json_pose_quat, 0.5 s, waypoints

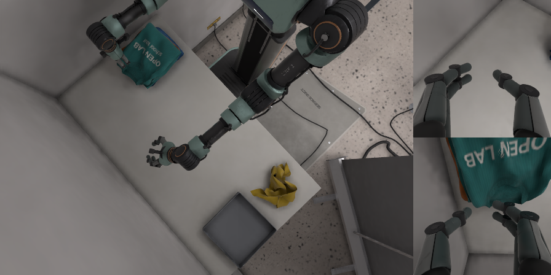R 467 -310 148, -4 -7 -100, 4 100 -7, 37, tips 0 -27 145, 12 26 147, -12 26 146. L 622 80 154, 37 -52 -77, -81 -58 0, 38, tips 0 28 146, 12 -27 146, -12 -27 147. Base. Camera 512 272 1322, -7 -7 -99, -74 67 0
{"right": {"position": [0.467, -0.310, 0.148], "rotation": [0.020, -0.021, -0.999, 0.037], "gripper": 0.037, "thumb": [0.000, -0.027, 0.145], "index": [0.012, 0.026, 0.147], "middle": [-0.012, 0.026, 0.146]}, "left": {"position": [0.622, 0.080, 0.154], "rotation": [0.157, 0.837, -0.428, 0.303], "gripper": 0.038, "thumb": [0.000, 0.028, 0.146], "index": [0.012, -0.027, 0.146], "middle": [-0.012, -0.027, 0.147]}, "base": [0.000, 0.000, 0.000]}

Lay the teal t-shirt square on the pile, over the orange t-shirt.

{"right": {"position": [0.470, -0.333, 0.147], "rotation": [0.013, -0.010, -0.998, 0.055], "gripper": 0.036}}
